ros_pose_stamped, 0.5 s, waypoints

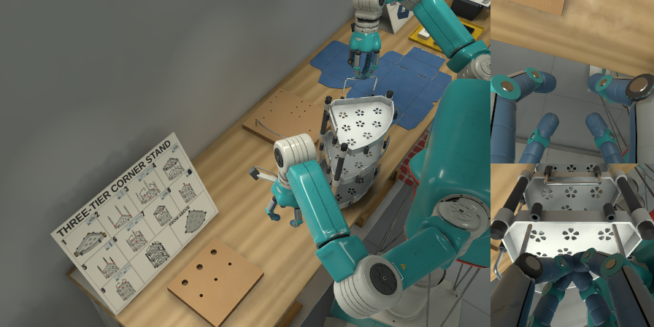R 355 -112 370, -15 27 -95, -95 22 22, 0, tips 0 -5 121, 7 0 122, 0 6 122, -7 0 122. L 401 353 305, 0 0 -100, 71 -71 -1, 39, tips 0 26 123, 27 0 123, 0 -26 123, -26 0 123. Camera 243 980 1268, 25 -58 -77, -92 -39 0
right_pose: {position: {x: 0.3552, y: -0.1120, z: 0.3700}, orientation: {x: -0.604, y: 0.782, z: 0.154, w: 0.021}}
right_gripper: {position: 0.0000}
right_thumb: {thumb_x: 0.0000, thumb_y: -0.0054, thumb_z: 0.1212}
right_index: {index_x: 0.0068, index_y: 0.0000, index_z: 0.1217}
right_middle: {middle_x: 0.0000, middle_y: 0.0065, middle_z: 0.1218}
right_ring: {ring_x: -0.0066, ring_y: 0.0000, ring_z: 0.1216}
left_pose: {position: {x: 0.4005, y: 0.3527, z: 0.3049}, orientation: {x: -0.924, y: -0.382, z: 0.001, w: 0.002}}
left_gripper: {position: 0.0391}
left_thumb: {thumb_x: 0.0000, thumb_y: 0.0263, thumb_z: 0.1229}
left_index: {index_x: 0.0269, index_y: 0.0000, index_z: 0.1226}
left_middle: {middle_x: 0.0000, middle_y: -0.0263, middle_z: 0.1227}
left_ring: {ring_x: -0.0265, ring_y: 0.0000, ring_z: 0.1232}

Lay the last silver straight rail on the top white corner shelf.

right_pose: {position: {x: 0.3532, y: -0.1103, z: 0.3607}, orientation: {x: -0.603, y: 0.782, z: 0.155, w: 0.021}}
right_thumb: {thumb_x: 0.0000, thumb_y: 0.0175, thumb_z: 0.1023}
right_index: {index_x: -0.0262, index_y: 0.0000, index_z: 0.0907}
right_middle: {middle_x: 0.0000, middle_y: -0.0265, middle_z: 0.0908}
right_ring: {ring_x: 0.0263, ring_y: 0.0000, ring_z: 0.0906}
left_pose: {position: {x: 0.4005, y: 0.3528, z: 0.3051}, orientation: {x: -0.924, y: -0.382, z: 0.001, w: 0.002}}
left_gripper: {position: 0.0393}
left_thumb: {thumb_x: 0.0000, thumb_y: 0.0265, thumb_z: 0.1227}
left_index: {index_x: 0.0271, index_y: 0.0000, index_z: 0.1227}
left_middle: {middle_x: 0.0000, middle_y: -0.0267, middle_z: 0.1225}
left_ring: {ring_x: -0.0273, ring_y: 0.0000, ring_z: 0.1230}
